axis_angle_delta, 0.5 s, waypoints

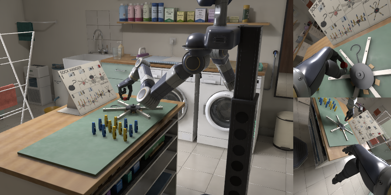R 270 -402 172, 0 0 -100, 71 71 0, 96, tips 15 -12 123, 21 106 124, 4 106 125, -13 107 122, -28 104 102. L 569 4 102, 0 0 -100, -96 -29 0, 10, tips 15 -29 124, 15 -64 125, 7 -45 63, -10 -43 56, -22 -42 51. Base. Camera -248 1390 603, 42 -86 -30, -90 -43 -1

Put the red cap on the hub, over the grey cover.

right position: 0.0 0.0 0.0
left position: -3.3 -4.0 -2.4; rotation: 0.09 0.98 -0.16 0.4; gripper: 0.0; thumb: 0.1 -1.2 -0.3; index: 0.2 1.2 -0.3; middle: 0.0 0.0 0.0; ring: 0.0 -0.1 0.0; little: 0.1 0.0 0.0
base: 0.0 0.0 0.0
